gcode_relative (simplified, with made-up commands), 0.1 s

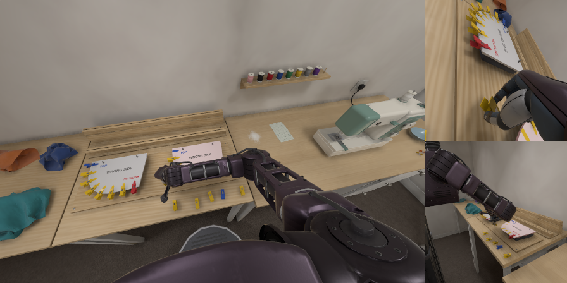R 399 137 54, 7 -4 -100, 65 76 1, 5, tips 13 26 104, 13 52 105, 5 36 56, -8 34 50, -18 34 45. Base. Head -12 53. Camera 123 -17 672, 58 -12 -80, -21 -98 0

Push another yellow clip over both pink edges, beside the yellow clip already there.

G91 G1 X12.7 Y-3.5 Z1.7 A1.0 B0.9 C-6.1 S0.0
M100 (thumb) 0.0 1.2 -0.1
M100 (index) 0.5 -1.6 -0.1
